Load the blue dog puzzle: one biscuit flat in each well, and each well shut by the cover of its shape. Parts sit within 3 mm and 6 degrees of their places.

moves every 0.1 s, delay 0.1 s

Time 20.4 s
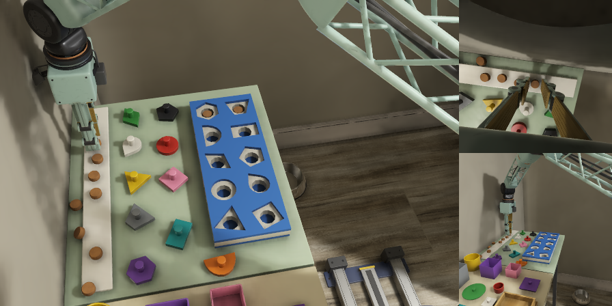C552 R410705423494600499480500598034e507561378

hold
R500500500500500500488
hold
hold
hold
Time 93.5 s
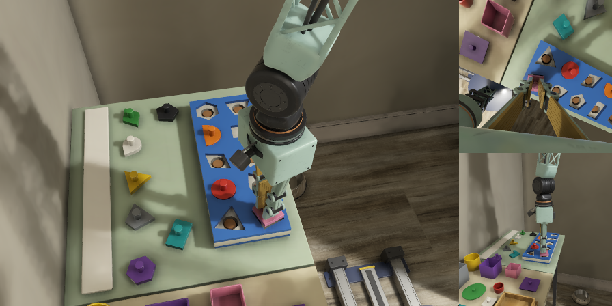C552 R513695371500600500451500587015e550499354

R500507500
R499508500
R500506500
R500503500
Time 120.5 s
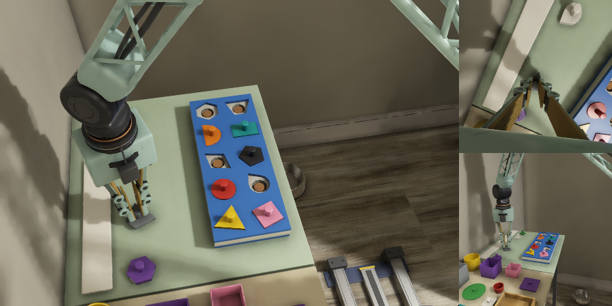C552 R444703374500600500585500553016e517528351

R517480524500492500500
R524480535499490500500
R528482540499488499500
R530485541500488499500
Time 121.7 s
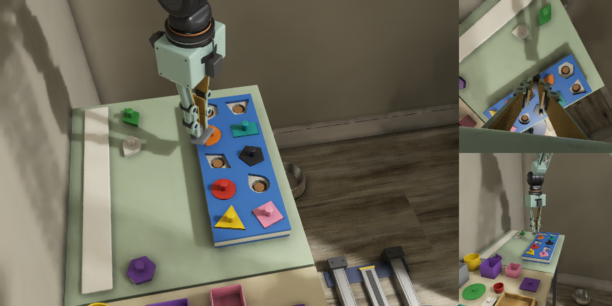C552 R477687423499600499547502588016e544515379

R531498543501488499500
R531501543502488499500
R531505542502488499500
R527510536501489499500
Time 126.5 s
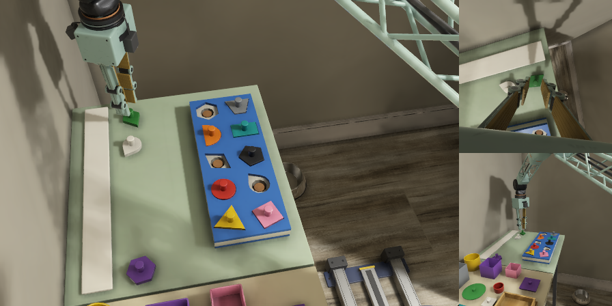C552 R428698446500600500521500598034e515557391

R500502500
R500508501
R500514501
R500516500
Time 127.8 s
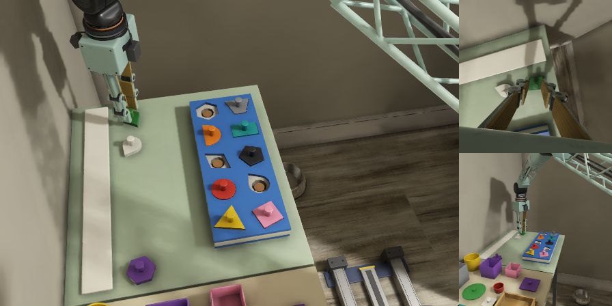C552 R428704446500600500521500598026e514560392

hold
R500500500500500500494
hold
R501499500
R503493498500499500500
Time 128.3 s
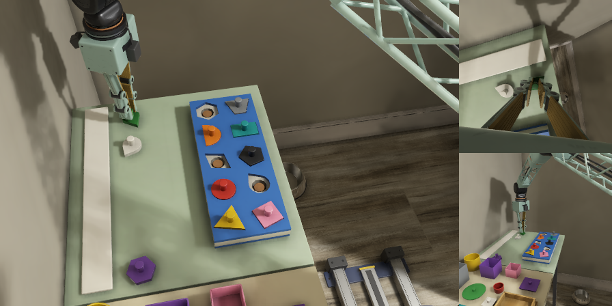C552 R428704446500600500521500598016e514560392

R508487494500498500500
R521483484500495500500
R534484475500493499500
R543484469500492499500
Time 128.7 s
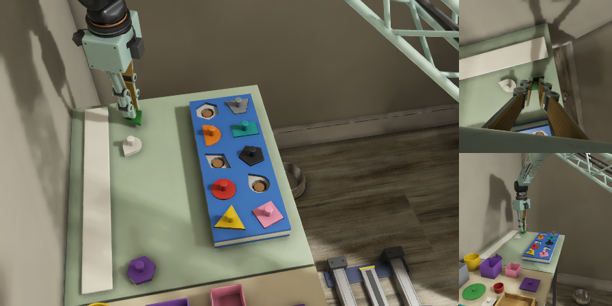C552 R434700442499600500516500599016e520548388

R545487467499492498500
R545489466498492498500
R545491466498491497500
R545492467498491497500
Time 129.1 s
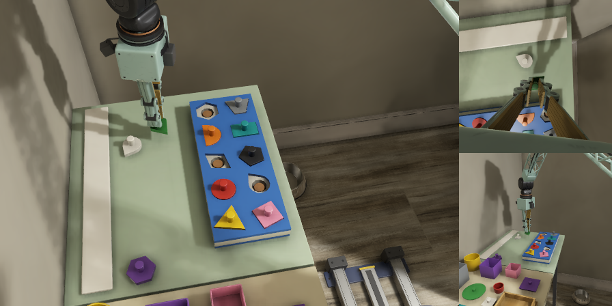C552 R453694428498600501504499600016e530529380

R545494467498492497500
R545495467498492498500
R544497467499492498500
R539499471499493498500
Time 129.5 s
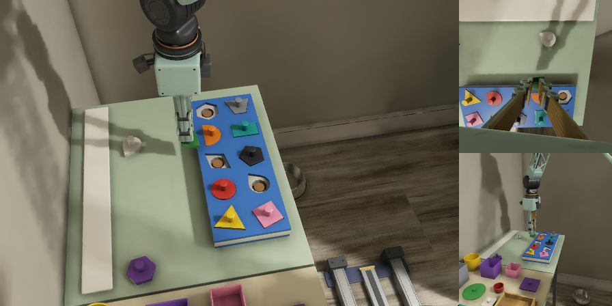C552 R473692415498600501491499600016e540515373

R531503476498494497500
R520507485498496497500
R509509493
R502506498499499499500
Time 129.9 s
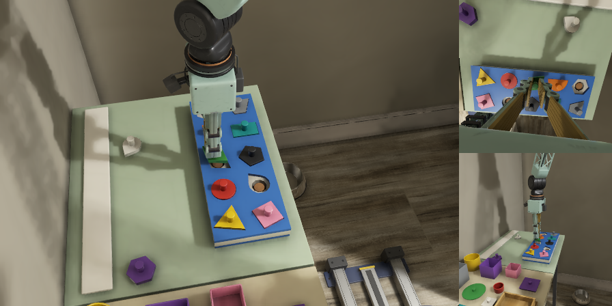C552 R484693407499600501484499599016e542512371

hold
hold
hold
R500504500
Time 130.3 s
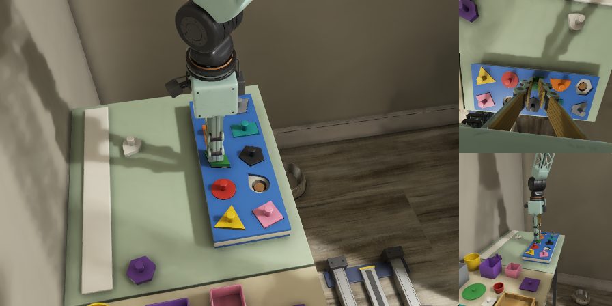C552 R485694406500600500483500599016e542513371

R500507500
R500508500
R500506500500501500500
R500504500
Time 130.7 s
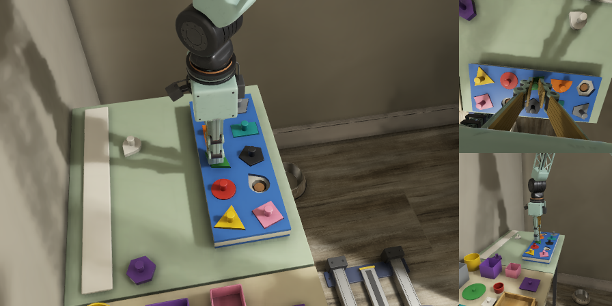C552 R485697406500600500484500599016e541514372

hold
R500501500
hold
hold
R500501500500500500518
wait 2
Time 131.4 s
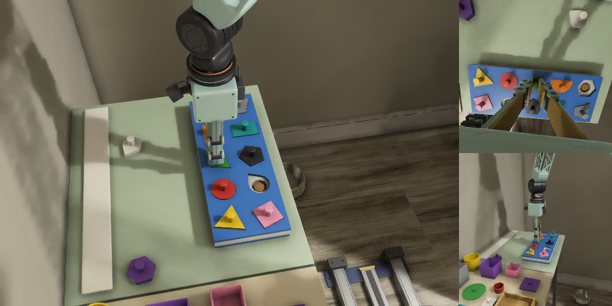C552 R485698406500600500484500599017e540515373

hold
hold
hold
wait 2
R500489500
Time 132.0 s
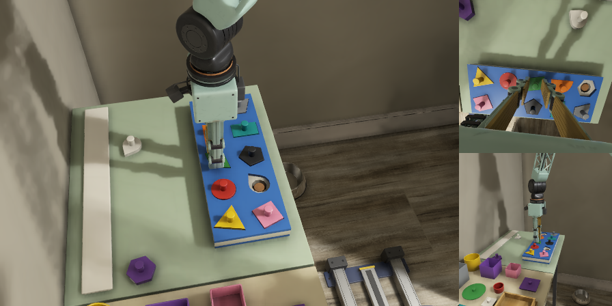C552 R485698406500600500484500599034e540515373

R496479501500498500500
R480477507500490500500
R461486513500481499500
R450495516500475499500
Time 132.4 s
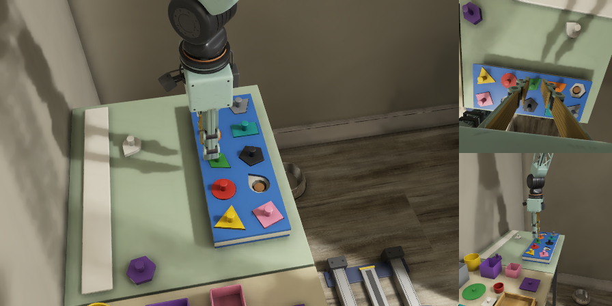C552 R476690409500600500471500596034e541514371

R447500517500474500500
R446505518500475501500
R445507517500475501500
R447509517501475502500
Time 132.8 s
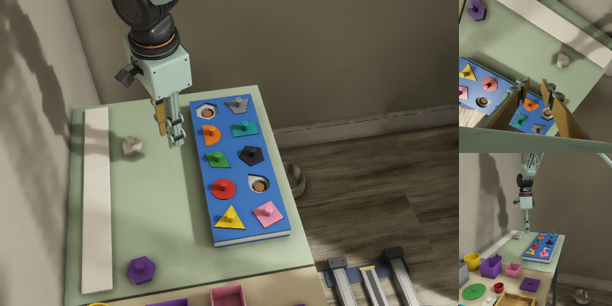C552 R454690415502600499438502578034e529526374

R448511517501476502500
R455513515501478503500
R463514512501482503500
R478513507501488503500
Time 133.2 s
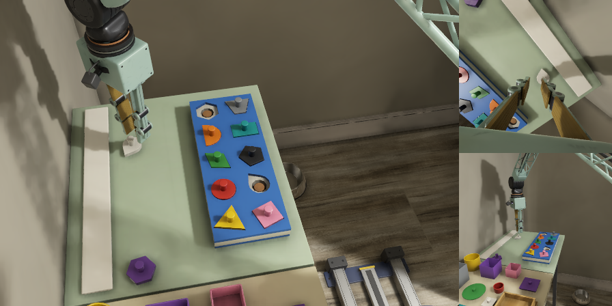C552 R435695421502600499416502555034e518541377

R489512503501494502500
R497508501
R499502500501499502500
R500500500
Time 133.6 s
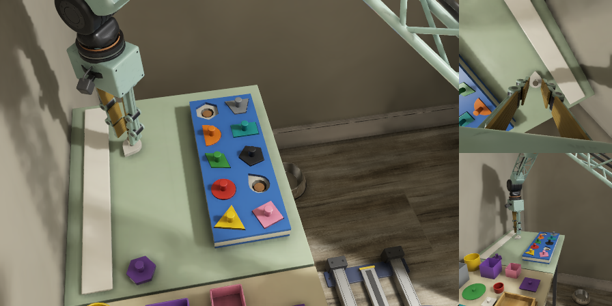C552 R432698422501600500413501550034e516544377

hold
R500502500
R500508500
R500514500
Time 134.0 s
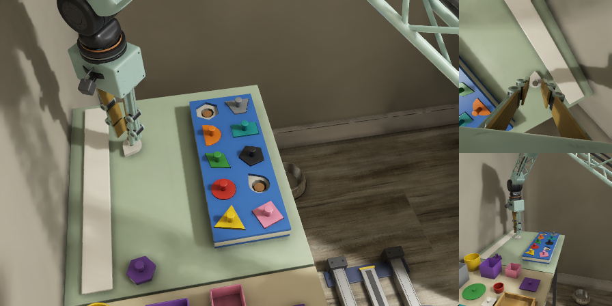C552 R432699422500600500413500550034e516544378

R500516500
R500512500
R500506500
R500503500
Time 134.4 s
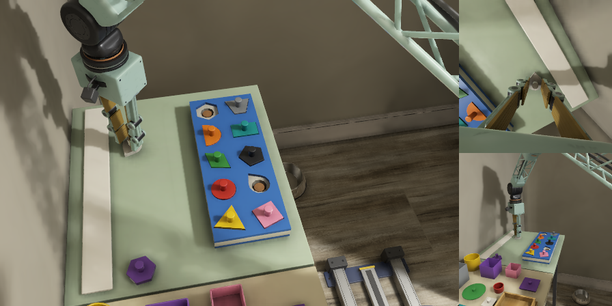C552 R432705422500600500413500550034e514547378

hold
R500500500
hold
hold
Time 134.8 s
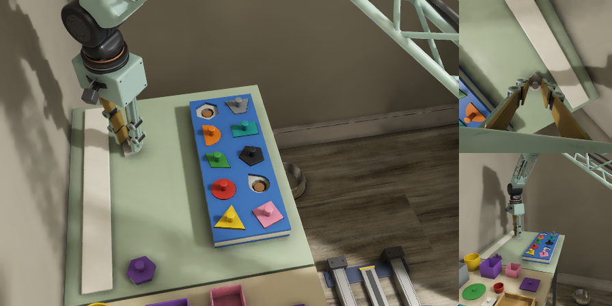C552 R432704422500600500413500550034e515547378

R500500500500500500479
hold
hold
hold
hold
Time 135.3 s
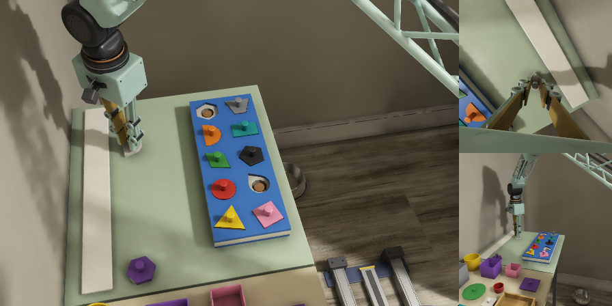C552 R432704422500600500413500550016e515547378

R500500500500500500494
R500499500
R501493499500503500500
R505485498500508500500
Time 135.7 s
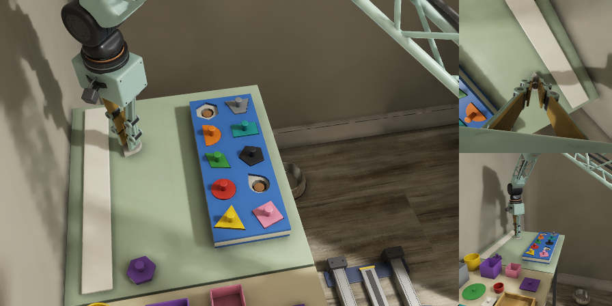C552 R432704422500600500414500551015e515547378

R517477493500518500500
R531475487500528500500
R541476482499533500500
R545481481499534499500
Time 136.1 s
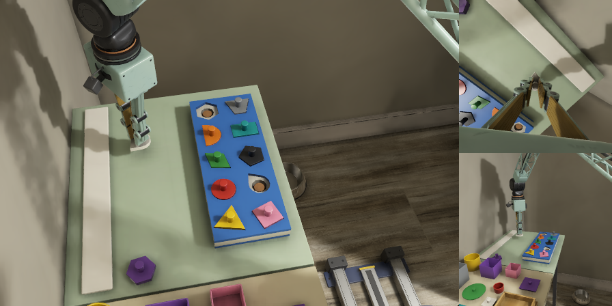C552 R444694417498600501438498578015e524532374

R546486481498535498500
R547488480498535497500
R549490480498535497500
R549492480498535497500
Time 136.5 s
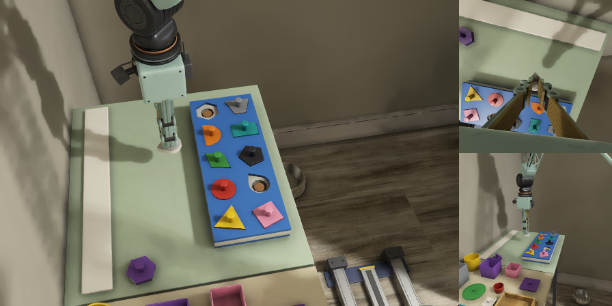C552 R464689409498600501484499599015e536517370

R550493480498536498500
R550495480499536498500
R550498480499535498500
R549500480499535498500
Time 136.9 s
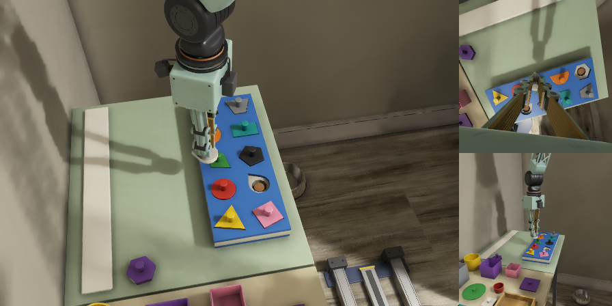C552 R485686401498600501536500593015e547506366

R549503480498535498500
R547507481498534498500
R540513484499529498500
R530516488499524498500
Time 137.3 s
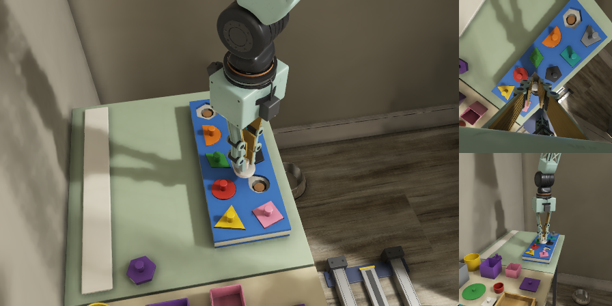C552 R505689394498600501576501565015e554501364

R516516493499515498500
R506513498499508498500
R501507500
hold
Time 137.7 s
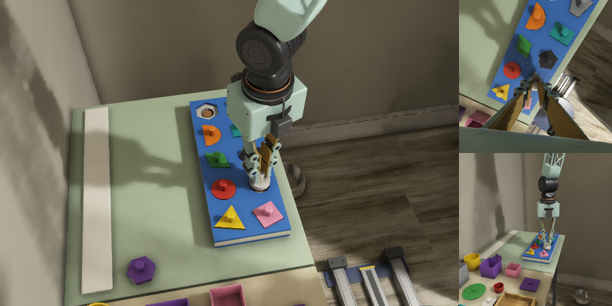C552 R509695392500600500585500553015e552503366

hold
R499504500
R500507500
R500508500500501500500
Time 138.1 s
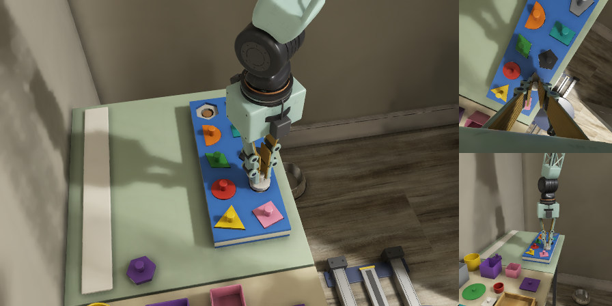C552 R509696392500600500585500553015e551504367

R500506500
hold
R500502500
hold
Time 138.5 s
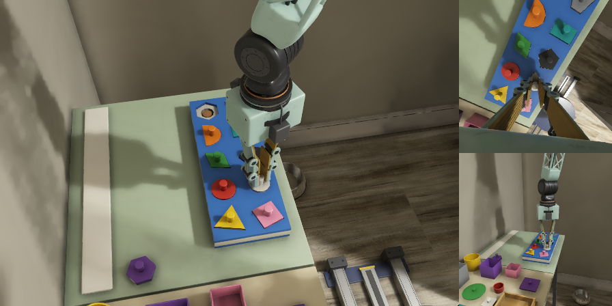C552 R509698392500600500585500552016e549505367

hold
R500501500500500500518
hold
hold
hold
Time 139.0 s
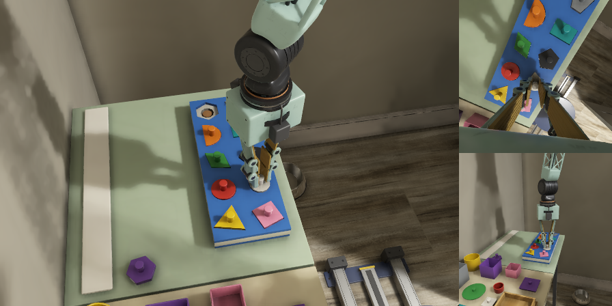C552 R509698392500600500585500552030e549505367

hold
hold
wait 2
R500487500
R497476498
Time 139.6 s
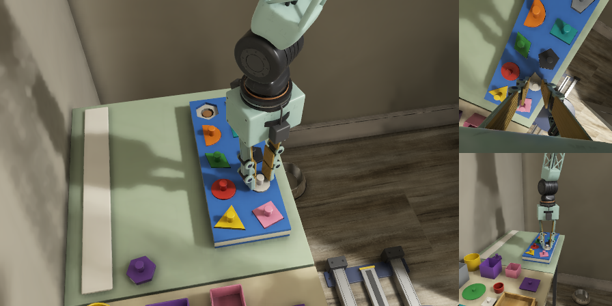C552 R509696392500600500585500552034e551504367

R484474488
R468485476
R459493468
R457498466
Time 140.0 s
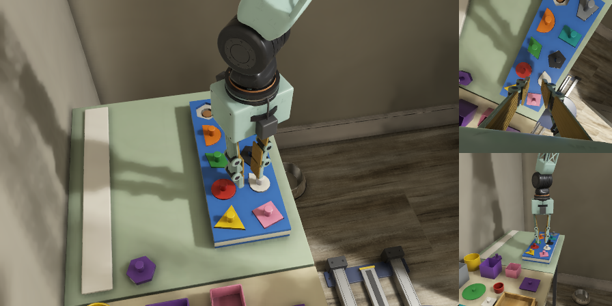C552 R498688383500600500585499552034e550501357

R456502466
R456504466
R456505466
R456506466
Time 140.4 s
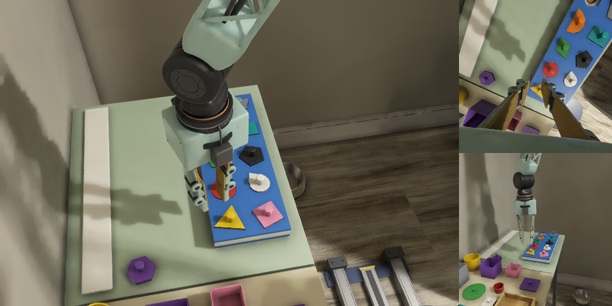C552 R480689369502600501585498552034e539506347

R456506466
R457507466
R457509466
R458510467
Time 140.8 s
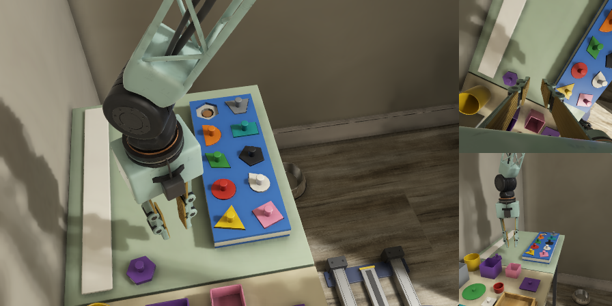C552 R462692354502600501585498552034e529512338

R463511472
R471512477
R482512486
R492511493
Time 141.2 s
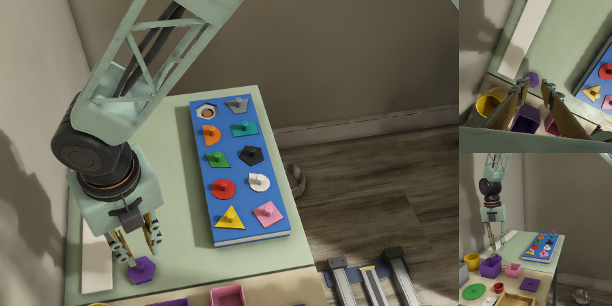C552 R450697344502600501585498552034e521519332

R498506499
hold
hold
hold
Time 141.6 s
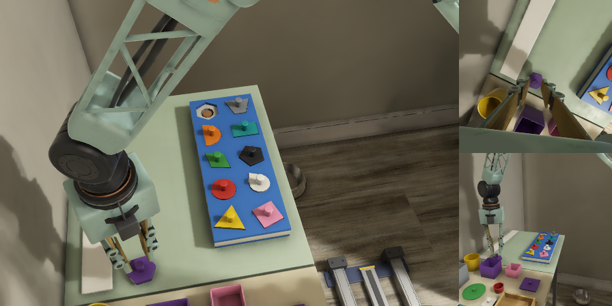C552 R449698344500600500585500552034e520520332

R500508500
R500515500
R500517500
R500512500
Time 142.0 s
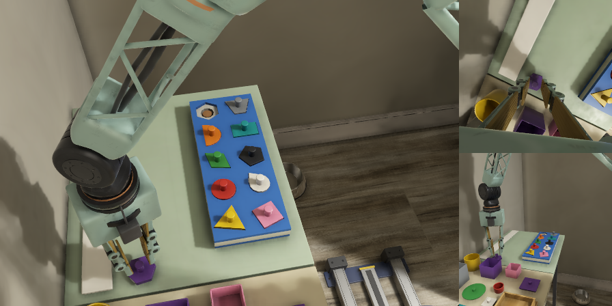C552 R449703344501600500585500552034e518523333

R500506500
hold
hold
hold
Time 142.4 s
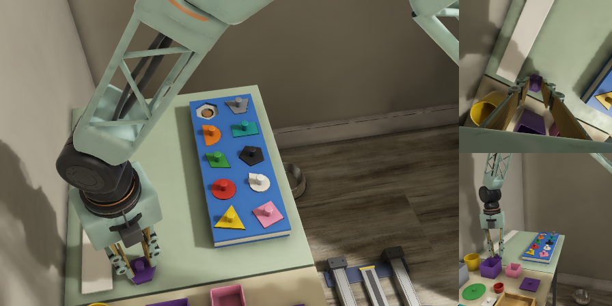C552 R449704344500600500585500552034e517524333

hold
R500500500500500500479
hold
hold
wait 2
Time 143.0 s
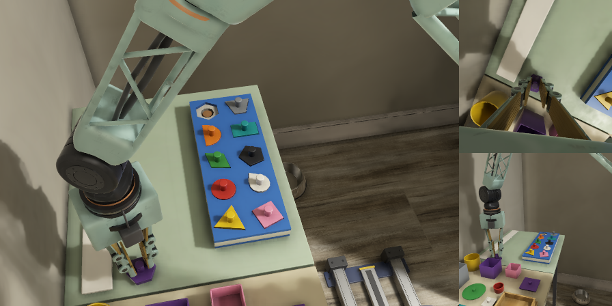C552 R449704344500600500585500552016e517524333

R500500500500500500495
R500497502
R501491505500499500500
R504485515500498500500
R509482529500496500500
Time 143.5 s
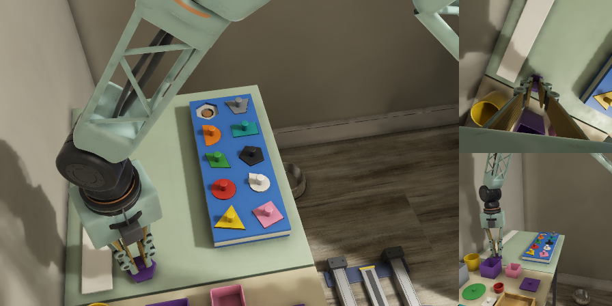C552 R450702345500600500585500553016e519522334

R512483542500495500500
R514485548500495500500
R514487550500495499500
R515489550501495499500
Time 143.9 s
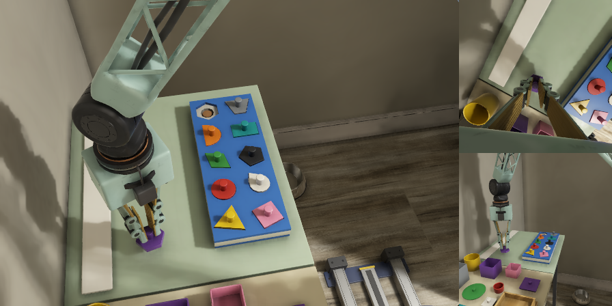C552 R454695363499600499581501559016e526517346

R514490551501495499500
R515491550502495500500
R515491550502495500500
R514492550502495500500
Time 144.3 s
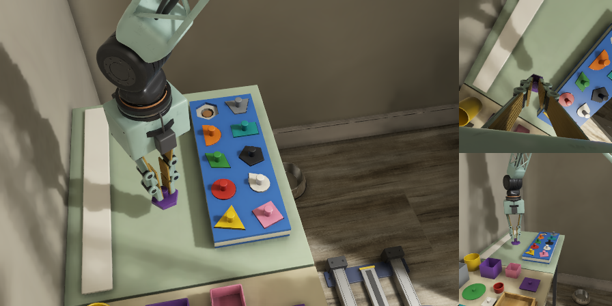C552 R460691384499600499576501565016e532516358

R514493551501495499500
R514494551501495499500
R515495551501495499500
R515496551502495500500
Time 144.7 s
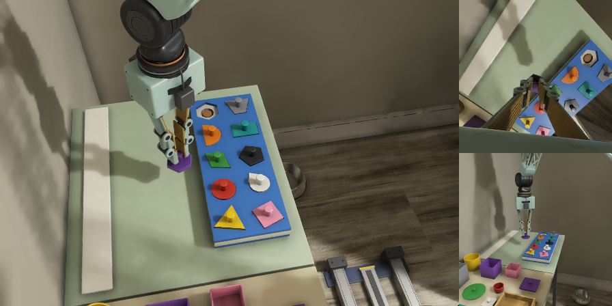C552 R466688406500600498571501571016e537517370

R515498551502495500500
R515499551502495500500
R515501551501495500500
R514504550501495500500
